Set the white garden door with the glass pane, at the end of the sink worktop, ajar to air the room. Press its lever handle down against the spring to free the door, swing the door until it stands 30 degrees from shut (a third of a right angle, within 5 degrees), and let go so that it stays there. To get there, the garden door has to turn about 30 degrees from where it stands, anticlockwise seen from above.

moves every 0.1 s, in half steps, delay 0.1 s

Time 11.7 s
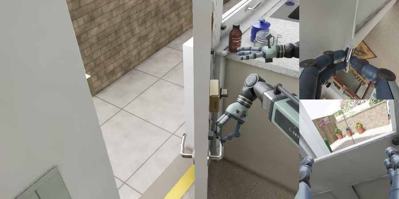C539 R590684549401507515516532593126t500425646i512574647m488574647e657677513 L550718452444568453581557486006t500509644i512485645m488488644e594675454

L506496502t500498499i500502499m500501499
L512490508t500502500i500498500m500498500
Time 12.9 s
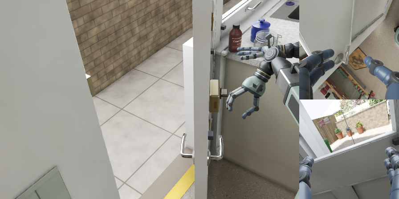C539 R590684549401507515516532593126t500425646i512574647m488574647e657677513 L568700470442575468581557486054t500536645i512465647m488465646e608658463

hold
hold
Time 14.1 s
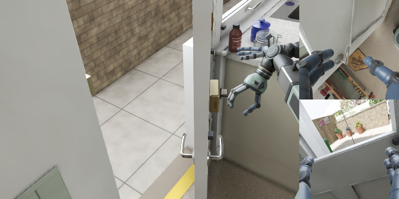C539 R590684549401507515516532593126t500425646i512574647m488574647e657677513 L569698472442575469581557486055t500536645i512464647m488465646e609656464

hold
hold
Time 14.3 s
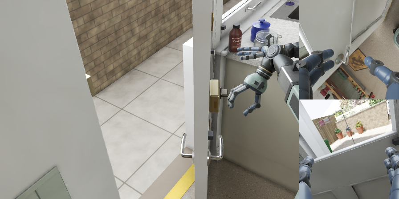C539 R590684549401507515516532593126t500425646i512574647m488574647e657677513 L569698472442575469581557486055t500536645i512464647m488465646e609656464

hold
hold
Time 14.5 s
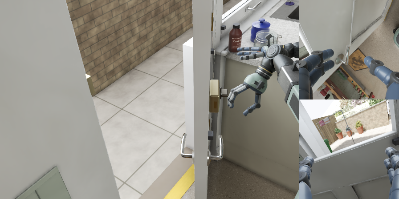C539 R590684549401507515516532593126t500425646i512574647m488574647e657677513 L569698472442575469581557486055t500536645i512464647m488465646e609656464

hold
hold
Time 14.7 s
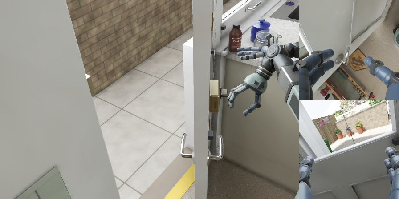C539 R590684549401507515516532593126t500425646i512574647m488574647e657677513 L569698472442575469581557486055t500536645i512464647m488465646e609656464

done
